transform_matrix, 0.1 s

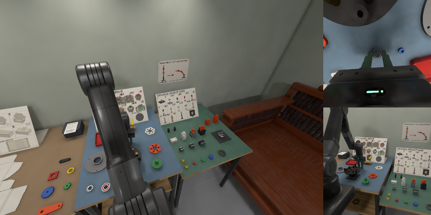R 526 1 26, 0 0 -100, 18 98 0, 29. Base. Camera -85 -29 740, 76 -27 -58, -33 -94 0
matrix: -0.984 0.180 -0.001 0.526 0.180 0.984 0.002 0.001 0.001 0.001 -1.000 0.026; gripper: 0.029
base: 0.000 0.000 0.000

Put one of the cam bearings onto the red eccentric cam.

matrix: -0.984 0.180 -0.002 0.512 0.180 0.984 0.002 0.002 0.002 0.001 -1.000 0.066; gripper: 0.000
